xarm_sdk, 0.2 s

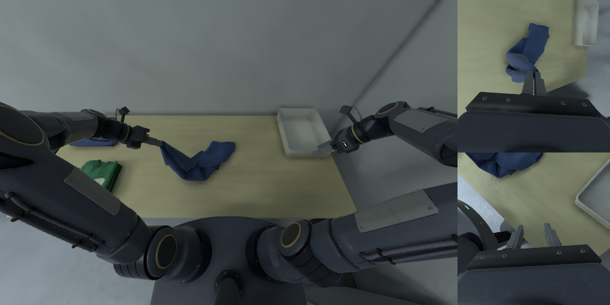R 393 -352 339, 15 46 -87, 69 -68 -24, 44. L 447 300 312, 28 -54 -79, -17 -84 51, 4. Base. Head 0 55. Camera 44 0 822, 57 0 -82, 0 -100 0
right.set_servo_cartesian([392.9, -352.0, 339.0, -164.7, -25.1, 39.0])
right.set_gripper_position(336)
left.set_servo_cartesian([446.8, 299.7, 311.8, 147.0, -19.2, 0.9])
left.set_gripper_position(27)
base.move(0.0, 0.0, 0.0)
head.move(0.1, 55.1)

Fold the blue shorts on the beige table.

right.set_servo_cartesian([399.2, -342.8, 333.5, -166.6, -24.1, 42.9])
left.set_servo_cartesian([434.1, 330.4, 276.3, 148.1, -17.7, 0.1])
left.set_gripper_position(24)
base.move(0.0, -0.1, 0.0)
head.move(0.0, 55.1)
